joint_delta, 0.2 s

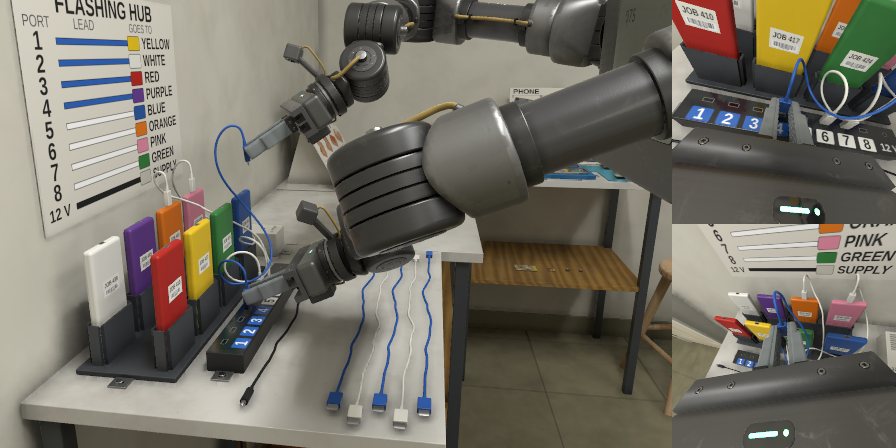R joints 99 31 -101 114 -48 -45 -40, 645 -108 254, 79 28 -54, 34 -94 0, 11. L joints 70 5 -109 89 -15 -80 -57, 629 -18 55, 90 -3 -43, -4 -100 0, 15. Torso joints 693. Base. Camera 416 777 394, 11 -95 -28, -99 -11 0

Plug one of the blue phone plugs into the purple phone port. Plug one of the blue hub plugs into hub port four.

R499500500498502501497489 L500494483487509509508485 B500500500
